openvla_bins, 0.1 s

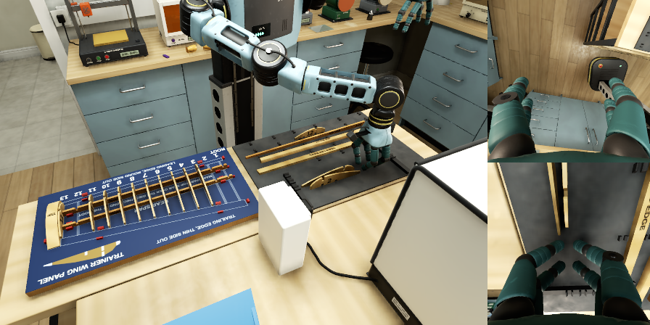R 358 -3 889, 3 75 66, -35 -61 71, 11, tips 19 -14 131, 19 14 131, -19 14 131, -19 -13 131. L 610 -503 1110, 3 75 66, -83 38 -40, 112, tips 19 66 131, 19 -66 131, -19 -66 131, -19 66 131. Base. Camera 1482, -3 -75 -66

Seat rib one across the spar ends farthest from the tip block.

127 128 128 128 128 128 26 128 128 128 128 128 128 128 128 128 128 128 128 128 128 128 128 128 128 255 128 128 128 128 128 128 128 128 128 128 128 128 128 128 128
